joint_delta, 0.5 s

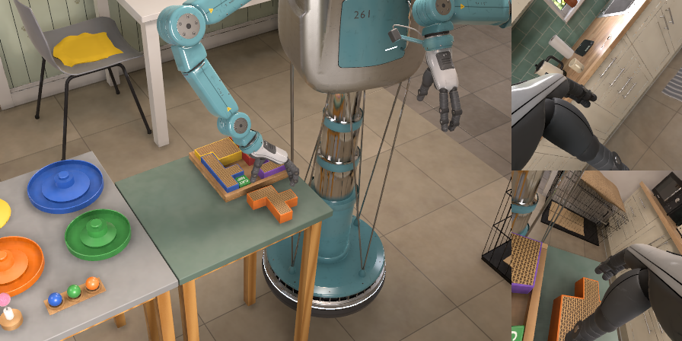R joints 66 71 -132 103 -4 8 42, 234 -315 79, 2 -1 -100, 32 95 0, 93, tips 15 -7 124, 22 101 126, 4 101 125. L joints 85 9 -79 98 47 -97 82, 472 -28 413, 0 0 -100, -100 0 0, 96, tips 15 12 123, 21 -106 124, 4 -106 125. Torso joints 509. Base. Camera 1440 -773 1237, -71 24 -66, 31 95 1

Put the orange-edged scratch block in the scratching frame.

R558356450372289672585501t499499500i500501500m500501500 L501500501500501499500500 B500500500
